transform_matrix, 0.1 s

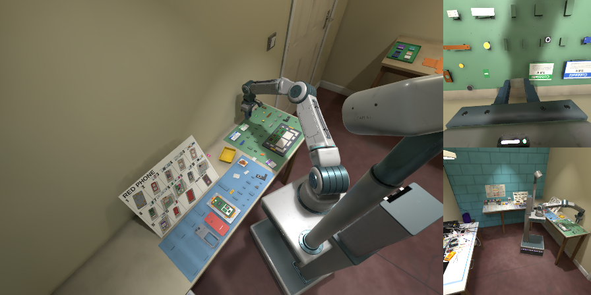R 718 -40 57, 0 0 -100, -44 90 1, 30. Base. Camera -122 480 985, 58 -21 -79, -43 -90 -8
matrix: -0.900 -0.437 -0.002 0.718 -0.437 0.900 0.005 -0.040 0.000 0.005 -1.000 0.057; gripper: 0.030
base: 0.000 0.000 0.000

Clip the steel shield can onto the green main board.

matrix: -0.903 -0.429 -0.002 0.677 -0.429 0.903 0.005 -0.001 0.000 0.005 -1.000 0.069; gripper: 0.027
